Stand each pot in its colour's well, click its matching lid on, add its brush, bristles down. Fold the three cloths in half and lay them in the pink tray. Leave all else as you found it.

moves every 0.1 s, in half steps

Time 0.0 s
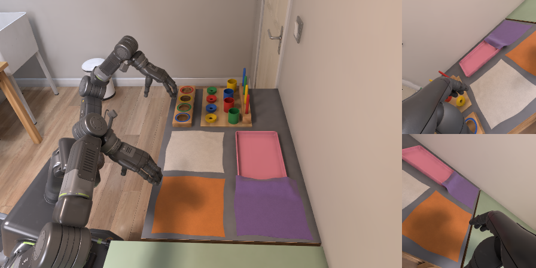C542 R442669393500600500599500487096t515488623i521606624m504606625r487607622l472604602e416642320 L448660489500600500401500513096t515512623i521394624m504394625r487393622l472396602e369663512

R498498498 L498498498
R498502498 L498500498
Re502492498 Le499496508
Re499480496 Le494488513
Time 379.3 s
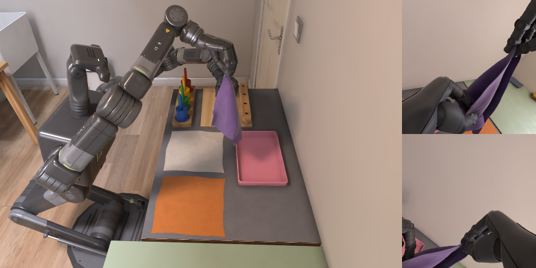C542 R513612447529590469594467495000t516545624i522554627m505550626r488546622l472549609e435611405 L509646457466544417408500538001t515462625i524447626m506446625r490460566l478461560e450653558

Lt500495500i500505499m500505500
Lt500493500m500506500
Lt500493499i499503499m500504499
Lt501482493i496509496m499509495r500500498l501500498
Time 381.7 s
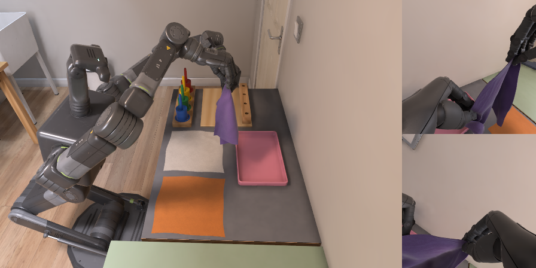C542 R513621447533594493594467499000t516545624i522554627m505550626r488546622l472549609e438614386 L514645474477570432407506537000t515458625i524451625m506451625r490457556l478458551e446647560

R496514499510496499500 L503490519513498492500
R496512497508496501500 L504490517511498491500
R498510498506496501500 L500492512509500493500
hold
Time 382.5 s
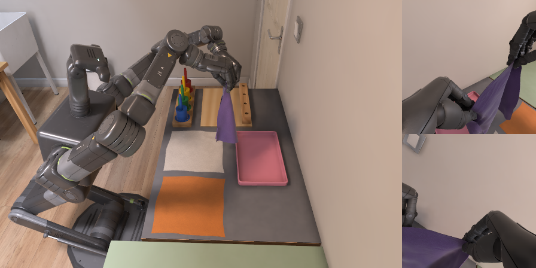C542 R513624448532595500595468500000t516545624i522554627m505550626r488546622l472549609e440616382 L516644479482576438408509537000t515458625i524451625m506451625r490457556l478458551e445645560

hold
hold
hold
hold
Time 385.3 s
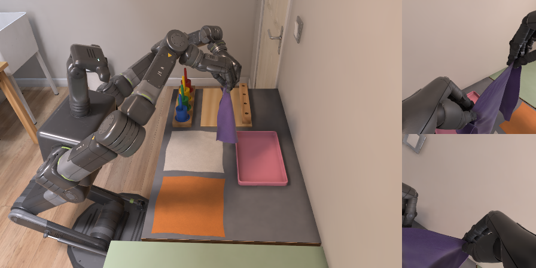C542 R513625448532595499595468500000t516545624i522554627m505550626r488546622l472549609e440616382 L516644479482576438408509537000t514459625i523450625m505451625r490457556l478458551e445645559

L498500502t502487496i500508497m500506497
L497500504t501489497i498506498m501505498
L497502506t500490497i498505498m500504498r500500501l500500501
L497502506t500492497m500504498r500501502l501501502
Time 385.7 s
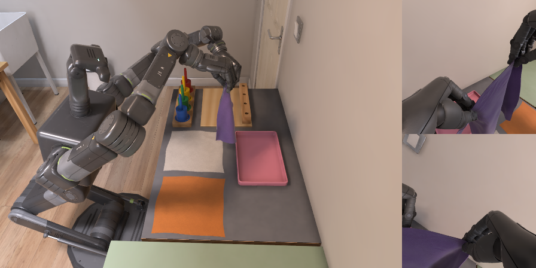C542 R513625448532595500595468500000t516545624i522554627m505550626r488546622l472549609e440616382 L516644479482576438408509538000t516460626i525450626m506450626r490457556l478458551e445646560

L497504508i498505498m500503498r500501503l501501503
L499504508t499493498r500501503l501501503
L499504510t499493498r500501503
L499504510t499493498r500501503l500501502
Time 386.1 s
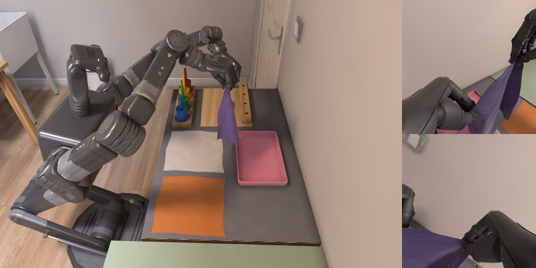C542 R513625449532595500595468500000t516545624i522553627m505550626r488546622l472549609e440617382 L516645481482576438408509537000t517461626i525449626m507450626r490458560l479460555e445647561

L499504510t499493498l500501502
L499504508m499502499r500501502
hold
Lr500500501l501500501
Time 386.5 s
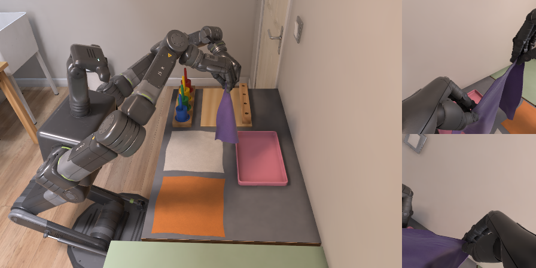C542 R513625449532595500595468500000t516545624i522553627m505550626r488546622l472549609e440617382 L516646482482576438408509537000t517462626i525449626m506451625r490460563l478461556e444647561

Lr500500501
hold
Ll500500501
Lt498493498
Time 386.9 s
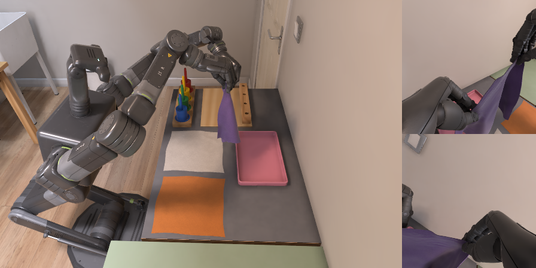C542 R513625449532595500595468500000t516545624i522553627m505550626r488546622l472549609e440617383 L516646482482576438408509537000t517462626i525449626m506451625r490460563l479461558e444647561

hold
Li498505498
hold
hold
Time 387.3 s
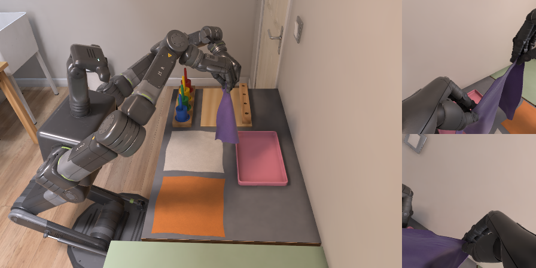C542 R513625449532595500595468500000t516545624i522553627m505550626r488546622l472549609e440617383 L516646482482576438408509537000t517462626i525449626m506451625r490460564l479461558e444647561

L498502502
hold
hold
hold
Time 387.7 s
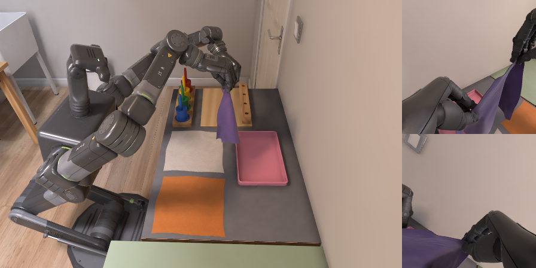C542 R513625449532595500595468500000t516545624i522553627m505550626r488546622l472549609e440617383 L516646482482576438408509537000t517462626i525449626m506451625r490460564l479461558e444647561

hold
hold
R499494496 L498498498500500502500
R498494498498502500500 L497496492497500504500t499485496i497509497m500505498
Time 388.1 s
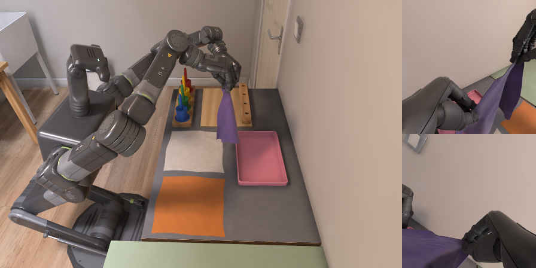C542 R513625449532595499595468500000t516545624i522553627m505550626r488546622l472549609e440617383 L516646481481576437408508537000t517462626i525449626m506451625r490460564l479461558e444647561

R498492500496504499500 L496494485495500503500t500475491i495514495m499510495r500500499l500500498
R498492500496504499500 L495492481494500503500t502464483i493518492m498515491r500500497e505498493
R498488500496504499500 L495494481491500505500t502463481i493519491m498516490l501499498e501496494
R497486495494504499500 L494496483491500507500r500500497l501499498e504502499
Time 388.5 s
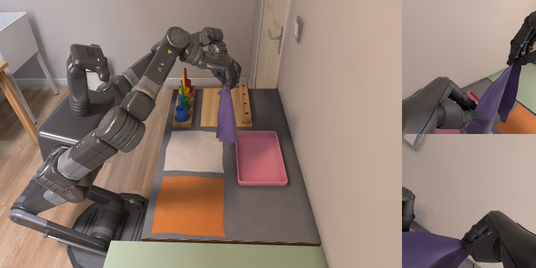C542 R513623449532594495595467498000t516545624i522553627m505550626r488546622l472549609e440615385 L515645478479572434407507537000t517459625i525451625m507452625r490460561l479460556e445646560

R497484495492504499500 L494498483489500509500m498515491r500500497l501499498e504508499
R497484494490504501500 L493500479487500508500l500500498
R497482495490504501500 L491500475485500508500t503465482r500499497l500500498
R495480495490506501500 L492502473485500508500l500500498
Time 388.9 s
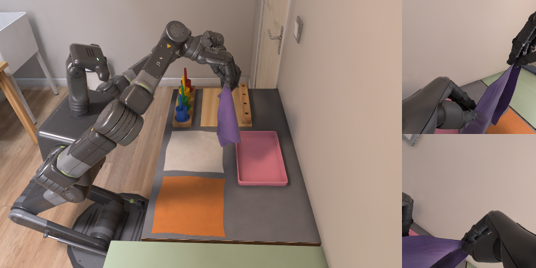C542 R513620448532594487595468497000t516545624i522554627m505550626r488546622l472549609e438613389 L514645473474563427407504536000t516459625i524451625m506452625r490459558l479460553e446648560

R497478495490506499500 L490502470485498508500l500499498
R497478495492504499500 L488504468487498508500r499499499
R496478497492504501500 L489504466487500508500
R496478497492504501500 L487502462487500508500r499499499
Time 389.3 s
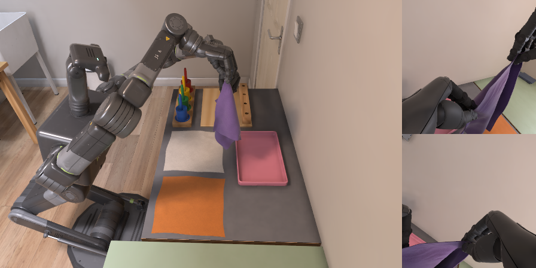C542 R513616447531593480595468496000t516545624i522554627m505550626r488546622l472549609e436611395 L512646467471554421407502536000t516459625i524451625m506452625r490458556l478459551e447651560

R496480499490504499500 L487502462487498508500r500499499
R496480497492504499500 L487500462489498507500
R496482499494504501500 L489498464489500507500
R498486500494504501500 L488498468491500505500e509500491
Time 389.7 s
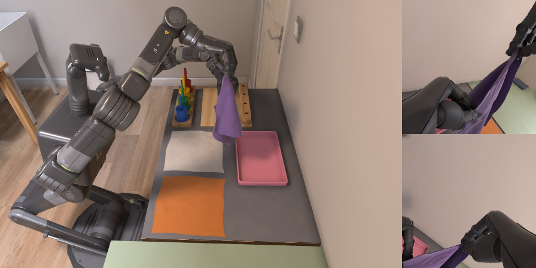C542 R513612447530592474595468495000t516545624i522554627m505550626r488546622l472549609e435610401 L510646459469545416406500535000t516459625i524451625m506452625r490457556l478459551e448652559

R498492500 L493500479495500503500t502475488i496511495m499508494r500501502l500500501e503496496
L495498491t500494496i499498499m500496498r500502506l500501503
Lt499508499i500489500m501487500l500501505
Lt499511500m502487501l500501504
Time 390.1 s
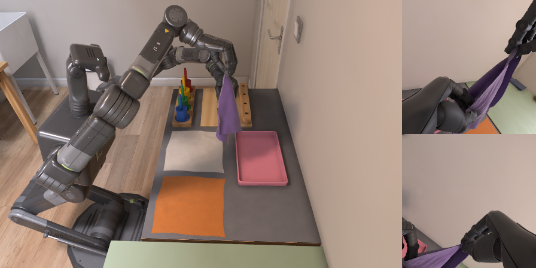C542 R513612447530591473594468495000t516545624i522554627m505550626r488546622l472549609e434610403 L509646457469544416406500535000t516459624i524446625m505447624r490459561l478460554e448652558

Lt499512501i499489500m502488502r500500502
Lt499505500i499495500m500496500r500500502l500500502
Lt500501500r500500502
Lt500499500i500501500m500502500r500500502l501500502
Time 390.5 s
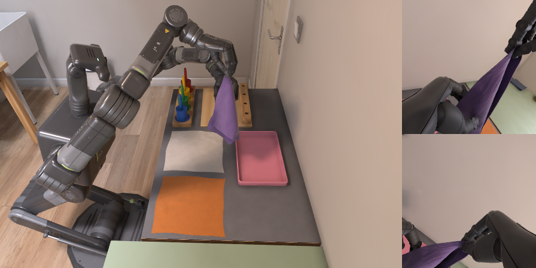C542 R513612447530591473594468495000t516545624i522554627m505550626r488546622l472549609e434610403 L509646457469544416406500535017t515469624i523437625m506437625r490459563l478460557e448652558

L496500497m500501500r500500502
L498506498r500500502
L498514498l500501501
L498518500
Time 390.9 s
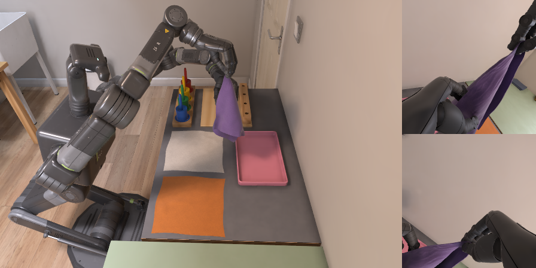C542 R513612447530591473594468495000t516545624i522554627m505550626r488546622l472549609e434610403 L509649457469544416406500535015t515468624i524438625m506438625r490460566l478461559e448652559

L496522499
L496524497
L496522497
L498518498
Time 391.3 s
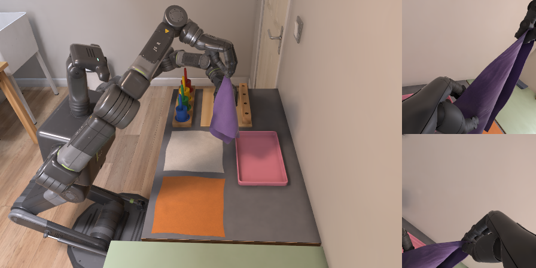C542 R513612447530591473594468495000t516545624i522554627m505550626r488546622l472549609e434610403 L509654457469544416406500535015t515468624i524438625m506438625r490459566l478461559e448655560

L498514498
L498508498
L498502500
hold
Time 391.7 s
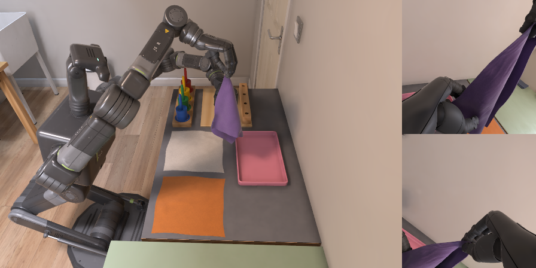C542 R513612447530591473594468495000t516545624i522554627m505550626r488546622l472549609e434610403 L509656457469544416406500535015t515468624i524438625m506438625r490459566l478461559e448656560

hold
hold
hold
hold
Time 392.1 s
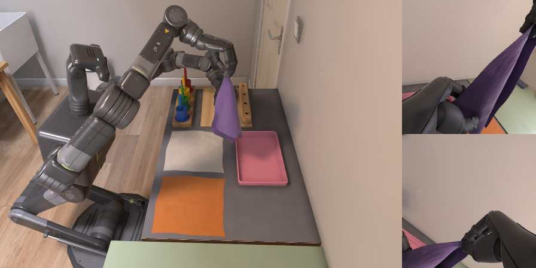C542 R513612447530591473594468495000t516545624i522554627m505550626r488546622l472549609e434610403 L509656457469544416406500535015t515468624i524438625m506438625r490459566l478461559e448656560

hold
hold
hold
hold
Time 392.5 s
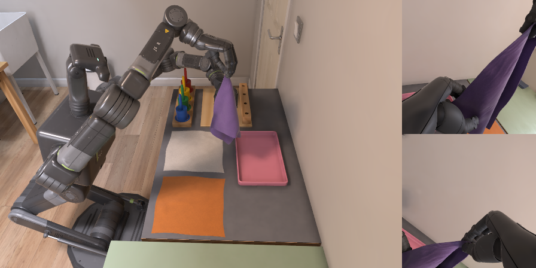C542 R513612447530591473594468495000t516545624i522554627m505550626r488546622l472549609e434610403 L509656457469544416406500535015t515468624i524438625m506438625r490459566l478461559e448656560

hold
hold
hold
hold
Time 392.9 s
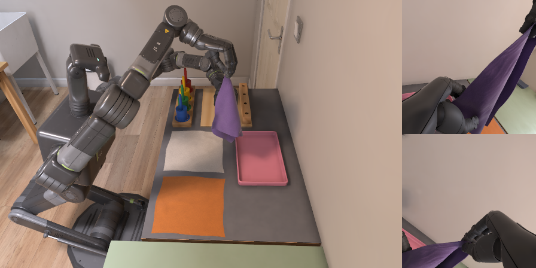C542 R513612447530591473594468495000t516545624i522554627m505550626r488546622l472549609e434610403 L509656457469544416406500535015t515468624i524438625m506438625r490459566l478461559e448656560

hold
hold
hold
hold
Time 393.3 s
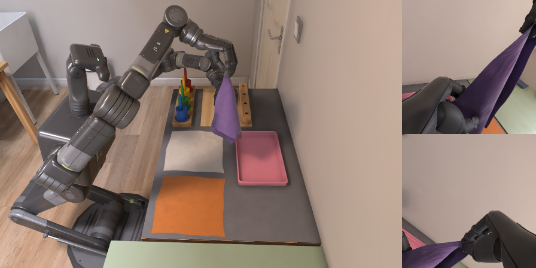C542 R513612447530591473594468495000t516545624i522554627m505550626r488546622l472549609e434610403 L509656457469544416406500535015t515468624i524438625m506438625r490459566l478461559e448656560

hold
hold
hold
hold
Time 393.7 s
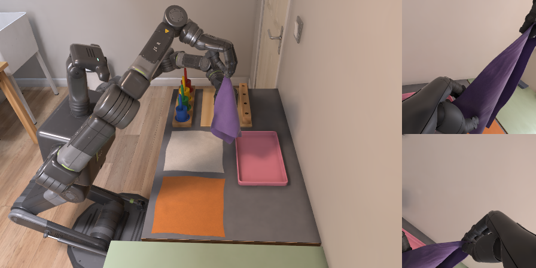C542 R513612447530591473594468495000t516545624i522554627m505550626r488546622l472549609e434610403 L509656457469544416406500535015t515468624i524438625m506438625r490459566l478461559e448656560

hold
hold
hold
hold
